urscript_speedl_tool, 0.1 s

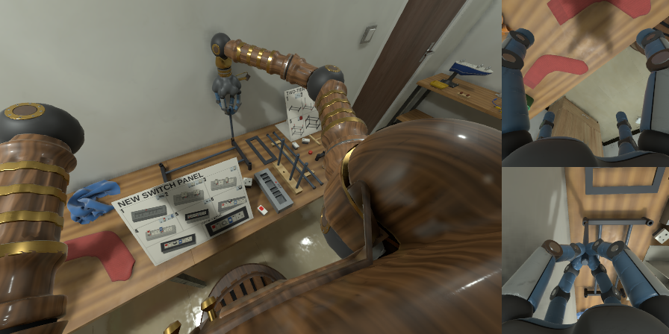R -108 495 763, 1 100 1, -29 2 -96, 6, tips 0 -13 178, 13 0 178, 0 12 178, -13 0 178. L -709 405 -6, 0 100 0, 85 0 53, 195, tips 0 110 179, 110 0 179, 0 -110 179, -110 0 179. Base. Head -32 51. Camera 1537, 0 78 62, 100 0 0

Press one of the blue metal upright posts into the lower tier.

speedl(in_tool([-0.012, -0.002, 0.001, 0.00, 0.00, 0.00]), a=5) # right
rq_move(255) # right
set_thumb([0.000, 0.000, 0.000]) # right
set_index([0.000, 0.000, 0.000]) # right
set_middle([0.000, 0.000, 0.000]) # right
set_ring([0.000, 0.000, 0.000]) # right
speedl(in_tool([0.000, 0.000, 0.000, 0.00, 0.00, 0.00]), a=5) # left
rq_move(0) # left
set_thumb([0.000, 0.000, 0.000]) # left
set_index([0.000, 0.000, 0.000]) # left
set_middle([0.000, 0.000, 0.000]) # left
set_ring([0.000, 0.000, 0.000]) # left
set_base([0.000, 0.000, 0.00])
set_head([0.00, 0.00])
